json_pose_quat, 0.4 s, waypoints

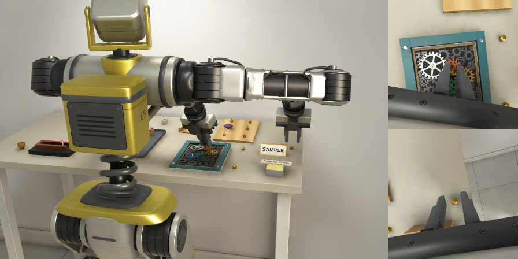R 473 -410 840, 39 0 -92, 1 -100 0, 27. L 376 -125 844, 40 -13 -91, -31 -95 0, 12. Base. Camera -914 -451 1387, 90 26 -35, 26 -96 -3
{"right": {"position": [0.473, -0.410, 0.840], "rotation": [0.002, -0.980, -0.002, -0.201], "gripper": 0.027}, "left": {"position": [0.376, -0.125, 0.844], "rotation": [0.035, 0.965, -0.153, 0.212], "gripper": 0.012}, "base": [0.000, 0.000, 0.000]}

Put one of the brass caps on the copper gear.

{"right": {"position": [0.473, -0.410, 0.841]}, "left": {"position": [0.383, -0.126, 0.843], "gripper": 0.000}}
